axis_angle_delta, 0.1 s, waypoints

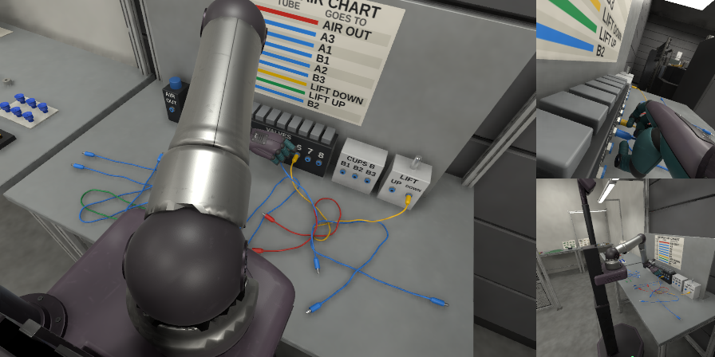R 589 81 939, 39 -37 -84, -6 -93 38, 14, tips 17 27 106, 17 68 107, 7 44 69, -10 41 60, -22 40 55. Base. Camera -37 -107 1584, 61 22 -76, 42 -91 7

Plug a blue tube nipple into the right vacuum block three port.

position: -3.3 -1.9 3.3; rotation: 0.28 0.01 -0.96 4.7; gripper: 1.4; thumb: 0.0 -0.1 0.0; index: 0.0 -0.1 0.0; middle: 0.0 0.0 0.5; ring: 0.0 -0.1 0.5; little: 0.0 -0.1 0.3
base: -0.1 0.0 0.0
